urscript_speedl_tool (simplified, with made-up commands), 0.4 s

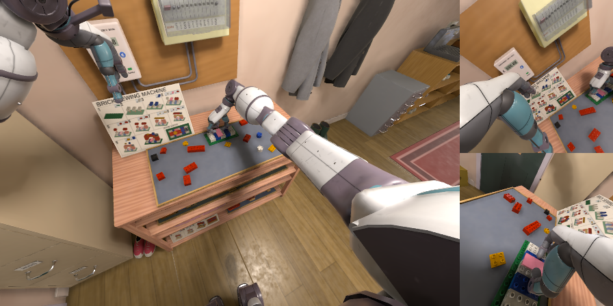R -66 679 705, 0 100 0, -91 0 -40, 14, tips 24 33 133, 26 82 135, 9 54 92. L -324 248 457, 0 100 0, 33 0 -94, 119, tips 22 14 152, 30 -130 154, 6 -130 154. Camera 1497, 0 78 62, 100 0 0

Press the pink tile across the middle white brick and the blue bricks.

right: speedl(in_tool([0.000, -0.001, 0.000, 0.00, 0.00, 0.00]), a=5)
right: rq_move(238)
right: set_thumb([0.000, 0.000, 0.000])
right: set_index([-0.001, -0.007, 0.000])
right: set_middle([0.000, 0.000, 0.000])
left: speedl(in_tool([0.000, 0.000, 0.000, 0.00, 0.00, 0.00]), a=5)
left: rq_move(0)
left: set_thumb([0.000, 0.000, 0.000])
left: set_index([0.000, 0.000, 0.000])
left: set_middle([0.000, 0.000, 0.000])
